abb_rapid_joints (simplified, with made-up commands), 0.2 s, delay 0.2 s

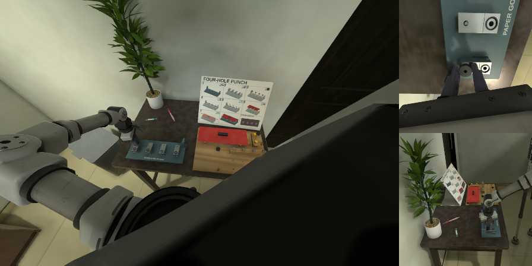R joints -46 103 123 89 74 58 -104, 782 89 57, 0 0 -100, -94 35 0, 25. Torso joints 669. Camera 236 -35 702, 53 -28 -80, -47 -88 0
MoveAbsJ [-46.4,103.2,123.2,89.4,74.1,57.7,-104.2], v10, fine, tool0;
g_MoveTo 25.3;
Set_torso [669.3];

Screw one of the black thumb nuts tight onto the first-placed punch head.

MoveAbsJ [-46.8,102.9,122.6,89.6,74.7,58.1,-97.7], v20, fine, tool0;
g_MoveTo 16.9;
